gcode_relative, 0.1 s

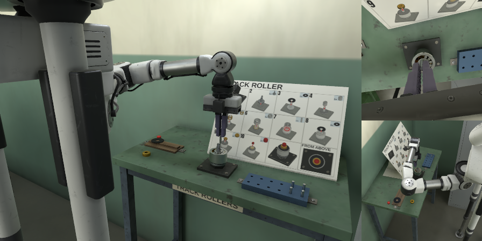R 623 -162 122, 1 -1 -100, 7 -100 1, 6. Base. Camera -85 -439 387, 82 50 -29, 52 -85 0

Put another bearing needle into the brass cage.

G91 G1 X-0.4 Y-0.1 Z-1.8 A0.0 B0.0 C0.0 S0.5
